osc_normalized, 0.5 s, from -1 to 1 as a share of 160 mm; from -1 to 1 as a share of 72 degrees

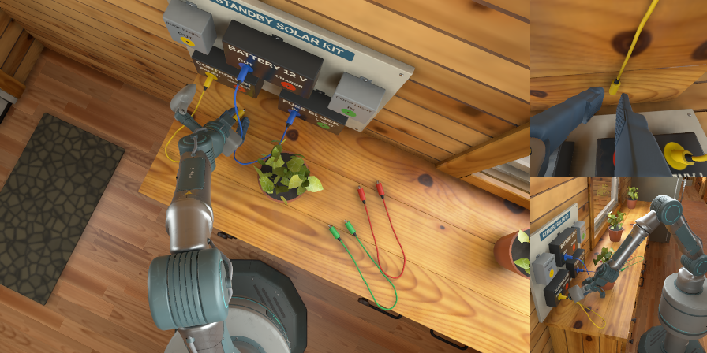R 341 585 46, 52 39 -76, -34 91 24, 24. Base. Camera 254 255 1154, 7 13 -99, 87 -49 0

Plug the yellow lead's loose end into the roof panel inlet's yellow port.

[0.020, 0.039, -0.136, 0.000, 0.000, 0.000, 0.46, 0.000, 0.000, 0.000]
